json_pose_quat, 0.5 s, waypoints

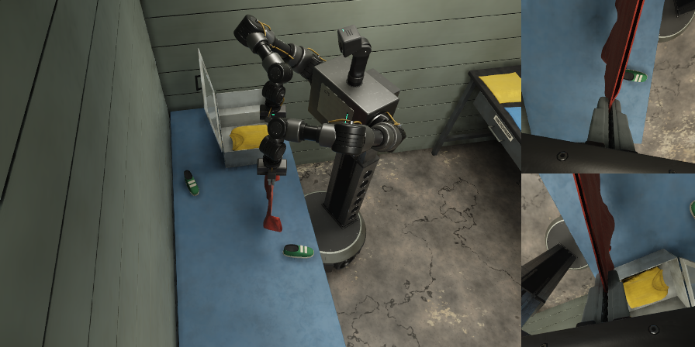R 388 -104 504, 0 0 -100, 83 -56 0, 3. L 553 137 504, 0 0 -100, -82 57 0, 2. Base. Camera 1086 885 1772, -33 -51 -80, -84 54 0
{"right": {"position": [0.388, -0.104, 0.504], "rotation": [0.002, -0.883, -0.469, 0.000], "gripper": 0.003}, "left": {"position": [0.553, 0.137, 0.504], "rotation": [0.003, 0.465, -0.886, 0.000], "gripper": 0.002}, "base": [0.000, 0.000, 0.000]}

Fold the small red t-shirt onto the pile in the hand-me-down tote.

{"right": {"position": [0.389, -0.100, 0.504], "rotation": [-0.002, -0.881, -0.473, 0.003], "gripper": 0.006}, "left": {"position": [0.552, 0.143, 0.504], "rotation": [0.003, 0.469, -0.883, 0.000], "gripper": 0.000}, "base": [0.000, 0.000, -0.010]}
